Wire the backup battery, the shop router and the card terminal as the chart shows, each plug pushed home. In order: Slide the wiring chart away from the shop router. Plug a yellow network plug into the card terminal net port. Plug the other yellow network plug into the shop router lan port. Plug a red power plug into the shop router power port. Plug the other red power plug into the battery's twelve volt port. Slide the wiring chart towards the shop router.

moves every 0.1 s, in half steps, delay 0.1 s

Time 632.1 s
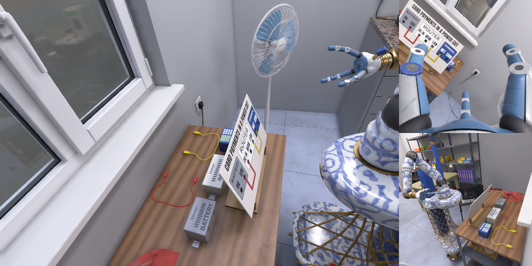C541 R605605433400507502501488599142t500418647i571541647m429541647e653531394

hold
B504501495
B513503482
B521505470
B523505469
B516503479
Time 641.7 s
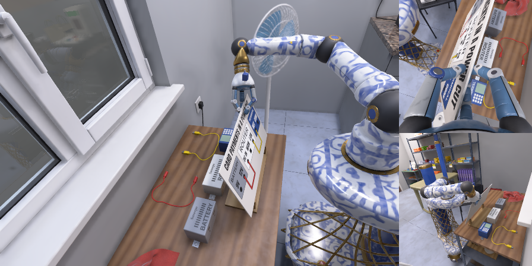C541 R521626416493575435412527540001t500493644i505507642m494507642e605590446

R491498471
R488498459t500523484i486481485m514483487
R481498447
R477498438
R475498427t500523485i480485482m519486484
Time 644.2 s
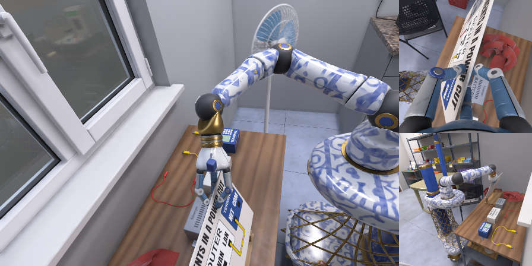C541 R487625318494575434412527539001t500493645i505507642m494507642e551578416

R477498431
R482498444
R486498456
R489498470
R492498480
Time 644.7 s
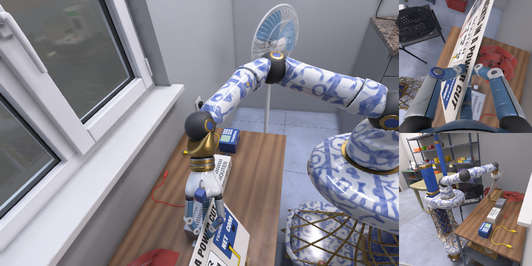C541 R482625300494575434412527539001t500493645i505507642m494507642e541578401

R497498490
hold
R500498500
hold
hold
hold
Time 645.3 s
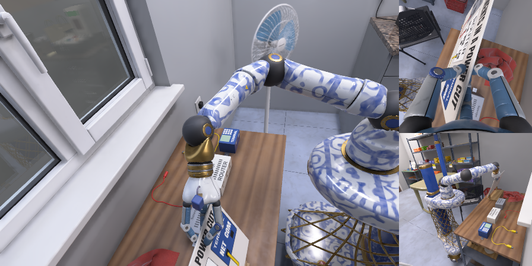C541 R481625298493575434412527540001t500493645i505507642m494507642e540578400

hold
R500500500
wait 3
R500500500t500519487i483486485m516487486
Rt500506495i494493495m505493496
Rt500490501i509501503m492501503
Rt500485502i514505504m487504505
Rt500485502i516505504m485505505
Rt500492502m490504503
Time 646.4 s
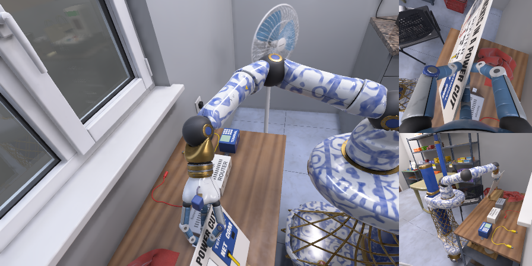C541 R481625298493575434412527540020t500481646i514510645m485509645e540578400

Rt500498500i504501501m497501500
Rt500501500
R501498502i499500500
R502496504
R502490508
R501482515
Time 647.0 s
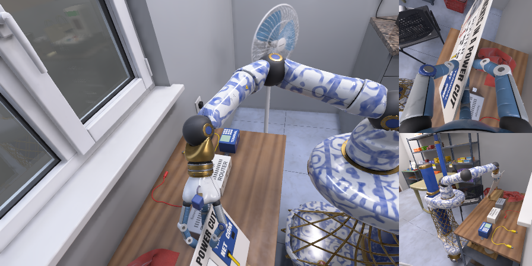C541 R481625298493575434412527540030t500477647i520512647m480511646e540578400

R503476519
R504476521
R503470528
R502456539
R501454558504506503500
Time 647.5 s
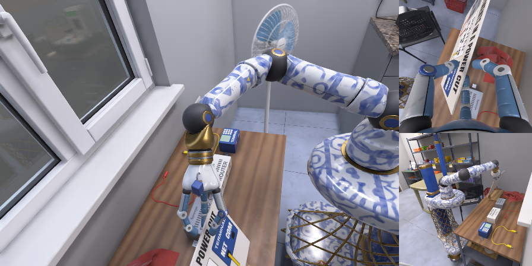C541 R481619303493575434412527540031t500477647i520512647m480512646e543576404

R499464575509514509500e547456539
R492486592515526515500e565444547
R486508607519538524500e580432546
R480524617524546528500e588420531
R479532619526548529500e588408504
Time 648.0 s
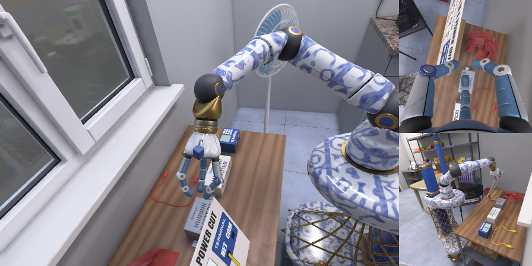C541 R479613325473579445419512558030t500477647i520512647m480511646e557563414

R477534620527550531500
R475536621527550531500
R477536620526550529500e539396394
R480536617524548524500e509440418
R479538608516542514500e485492476
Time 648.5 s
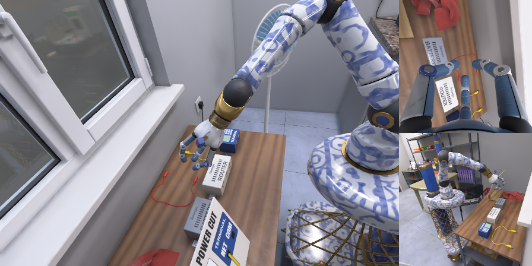C541 R471623359435574485454477586030t500477647i520512647m480511646e575538403

R475546603505538502500
R475556599498534492500
R476562592493532486500
R477564591489532483500e465552532
R477564591488530481500e467560540
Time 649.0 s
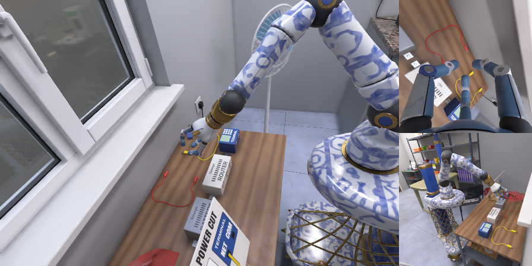C541 R465636387435575510484474595030t500477647i520512647m480511646e569542404

R478562593488530481500e468566542
R477562591488528481500
R477562591488528481500
R477562591488530481500
R479562585488528481500
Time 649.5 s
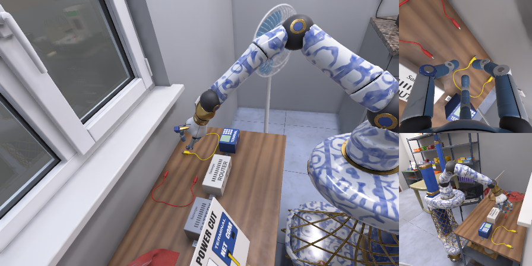C541 R459655414455588515510488599030t500477647i520512647m480511646e558565416

R482562577491524482500
R484562560492518484500
R487560536494512485500
R491548518496506488500
R496528505499502494500
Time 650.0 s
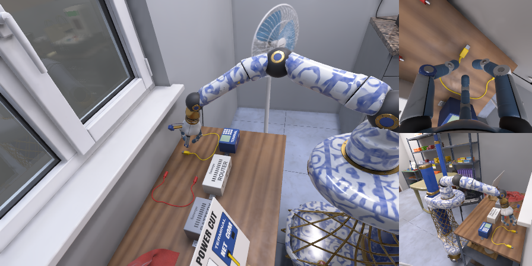C541 R455672430473595513525494597030t500477647i520512647m480511646e549587417

R498514501501500497500
R497508499501500497500
R498506501
hold
hold
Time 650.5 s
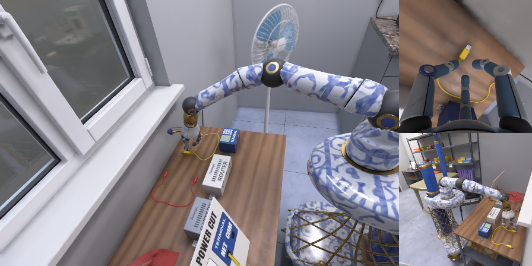C541 R455676430476596513525494597030t500477647i520512647m480511646e547589416

hold
R496510497500504500500
R492522497500510500500
R488536499500512500500
R487544500500510500500
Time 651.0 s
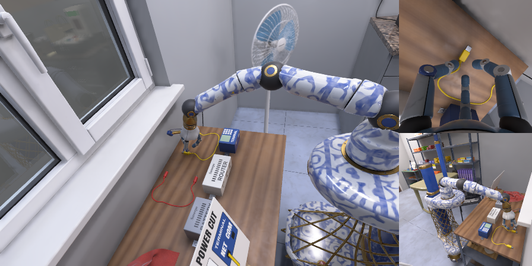C541 R454679430476596514530494595030t500477647i520512647m480511646e546591414

R489540501501506502500
R492528502t500503500i498499500m502499500
R496514502t500505500i496498500m504498500
R498508501500500500500t500505500i496498500
R500506500t500505500i496497500m504498500
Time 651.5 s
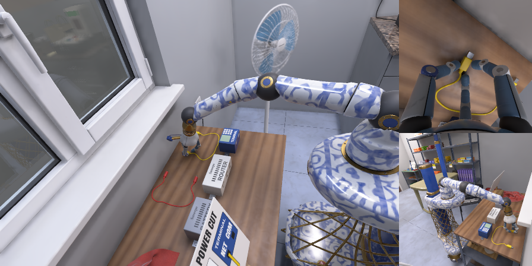C541 R452687431476596515533494594025t500481647i518510647m482510646e543599411

R500506500t500501500i500499500m504498500
R500508500
R500510500m504498500
R500512500m503498501
R500514500i500499500m503498501
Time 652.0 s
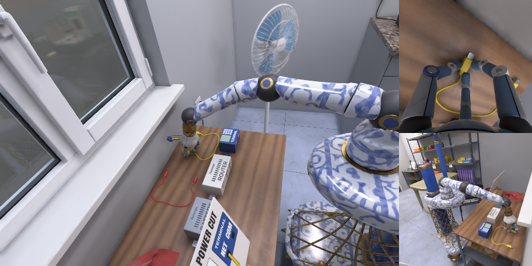C541 R452687431476596515533494594019t500482647i517511647m488508646e543600411

Rt500507497i492495496m506496497
R500516500t500521489i475485484m521487484
Rt500531480i464478469m533479468
Rt500533477i466477467m534477464
Ri470478470m530478467
